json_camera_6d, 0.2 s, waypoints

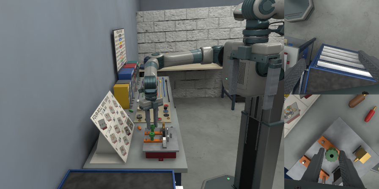R 57 180 1181, 5 94 33, 86 -21 47, 36. L 327 9 640, 6 94 33, 30 30 -90, 128. Base. Camera 684, -5 -94 -33
{"right": {"position": [0.057, 0.180, 1.181], "rotation": [-0.513, -0.256, 0.820, 0.857, -0.213, 0.469], "gripper": 0.036}, "left": {"position": [0.327, 0.009, 0.640], "rotation": [0.951, -0.150, 0.271, 0.305, 0.298, -0.905], "gripper": 0.128}, "base": [0.000, 0.000, 0.000]}

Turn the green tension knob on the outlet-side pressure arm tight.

{"right": {"position": [0.057, 0.179, 1.182], "rotation": [-0.889, -0.105, 0.446, 0.455, -0.317, 0.832], "gripper": 0.036}, "left": {"position": [0.327, 0.009, 0.640], "rotation": [0.951, -0.149, 0.272, 0.305, 0.297, -0.905], "gripper": 0.128}, "base": [0.000, 0.000, 0.000]}
